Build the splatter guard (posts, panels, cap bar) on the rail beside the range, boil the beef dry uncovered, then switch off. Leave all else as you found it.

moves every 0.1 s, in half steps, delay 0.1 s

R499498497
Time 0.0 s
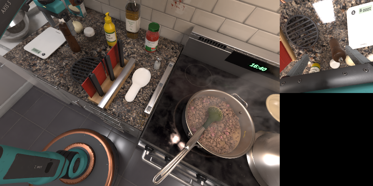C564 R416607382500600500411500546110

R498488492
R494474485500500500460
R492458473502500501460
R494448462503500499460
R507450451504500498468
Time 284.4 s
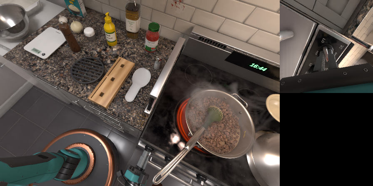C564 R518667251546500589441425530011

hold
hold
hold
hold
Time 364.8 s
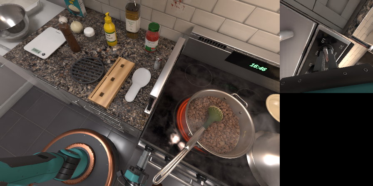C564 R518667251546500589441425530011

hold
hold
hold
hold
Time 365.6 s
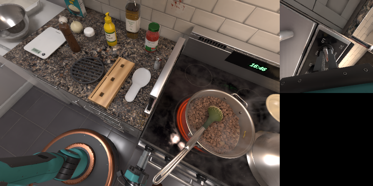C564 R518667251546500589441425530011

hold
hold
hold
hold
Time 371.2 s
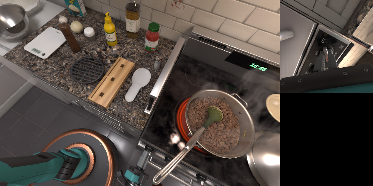C564 R518667251546500589441425530011

hold
hold
hold
hold
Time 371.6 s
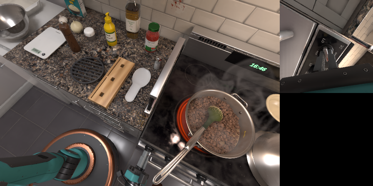C564 R518667251546500589441425530011

hold
hold
hold
hold
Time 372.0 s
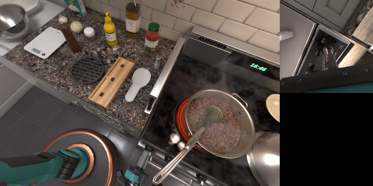C564 R518667251546500589441425530011

hold
hold
hold
hold
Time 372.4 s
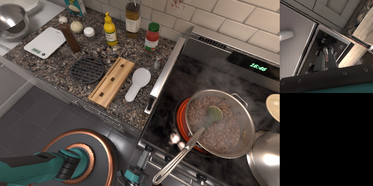C564 R518667251546500589441425530011

hold
hold
hold
hold
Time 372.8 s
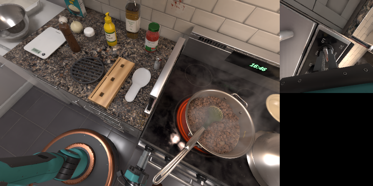C564 R518667251546500589441425530011

hold
hold
hold
hold
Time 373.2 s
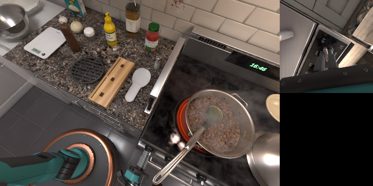C564 R518667251546500589441425530011

hold
hold
hold
hold
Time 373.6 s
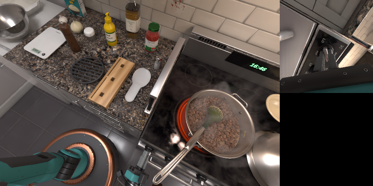C564 R518667251546500589441425530011

hold
hold
hold
hold
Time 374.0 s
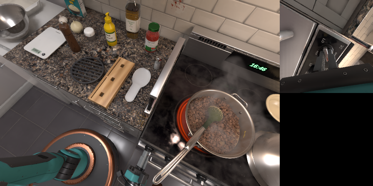C564 R518667251546500589441425530011

hold
hold
hold
hold
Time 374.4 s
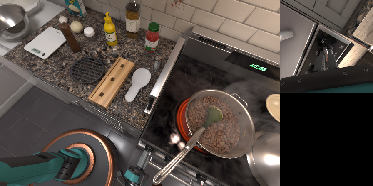C564 R518667251546500589441425530011

hold
hold
hold
hold
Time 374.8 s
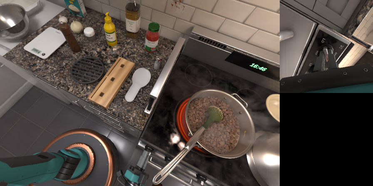C564 R518667251546500589441425530011

hold
hold
hold
hold
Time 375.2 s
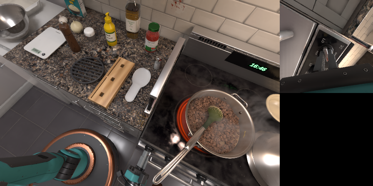C564 R518667251546500589441425530011

hold
hold
hold
hold
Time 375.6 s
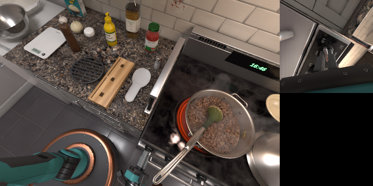C564 R518667251546500589441425530011

hold
hold
hold
hold
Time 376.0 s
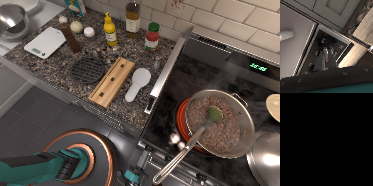C564 R518667251546500589441425530011

hold
hold
hold
hold
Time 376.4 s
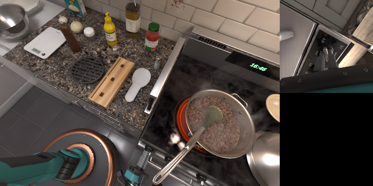C564 R518667251546500589441425530011

hold
hold
hold
hold
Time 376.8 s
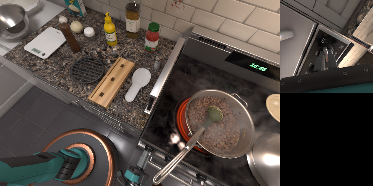C564 R518667251546500589441425530011

hold
hold
hold
hold
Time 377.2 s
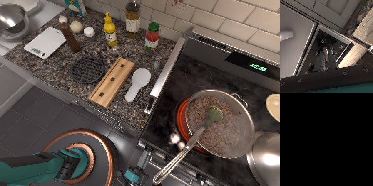C564 R518667251546500589441425530011

hold
hold
hold
hold
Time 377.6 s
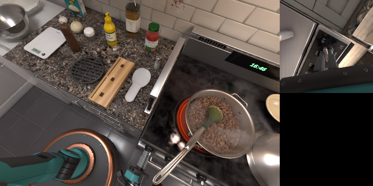C564 R518667251546500589441425530011

hold
hold
hold
hold
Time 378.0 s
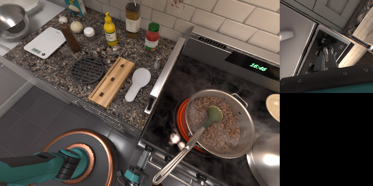C564 R518667251546500589441425530011

hold
hold
hold
hold
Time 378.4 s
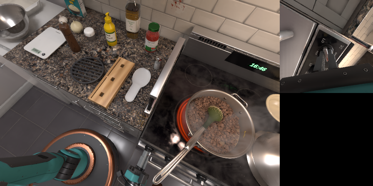C564 R518667251546500589441425530011

hold
hold
hold
hold
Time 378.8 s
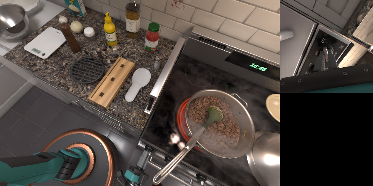C564 R518667251546500589441425530011

hold
hold
hold
hold
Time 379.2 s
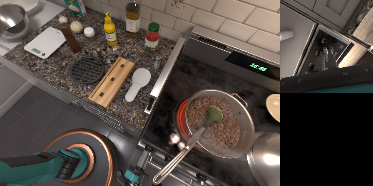C564 R518667251546500589441425530011

hold
hold
hold
hold
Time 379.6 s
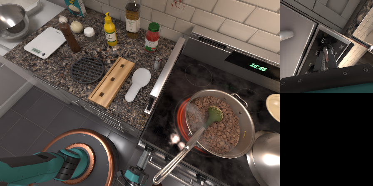C564 R518667251546500589441425530011

hold
hold
hold
hold
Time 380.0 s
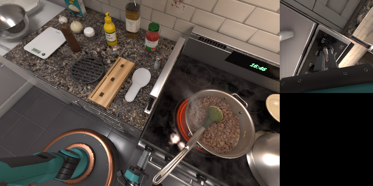C564 R518667251546500589441425530011

hold
hold
hold
hold
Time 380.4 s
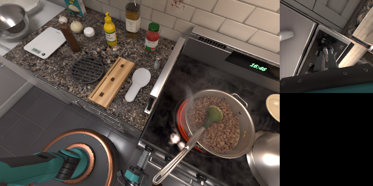C564 R518667251546500589441425530011

hold
hold
hold
hold
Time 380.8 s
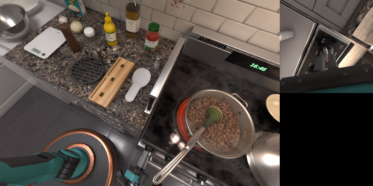C564 R518667251546500589441425530011

hold
hold
hold
hold
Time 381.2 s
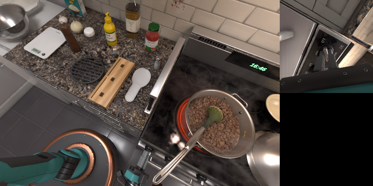C564 R518667251546500589441425530011

hold
hold
hold
hold
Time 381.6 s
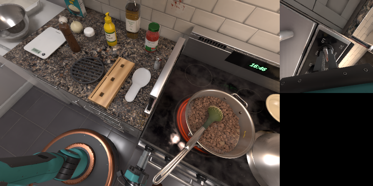C564 R518667251546500589441425530011

hold
hold
hold
hold
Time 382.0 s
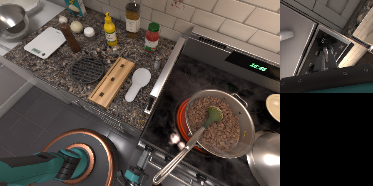C564 R518667251546500589441425530011

hold
hold
hold
hold
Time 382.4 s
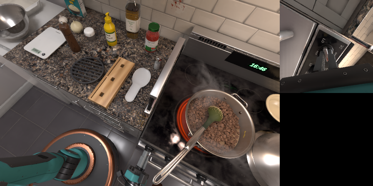C564 R518667251546500589441425530011

hold
hold
hold
hold
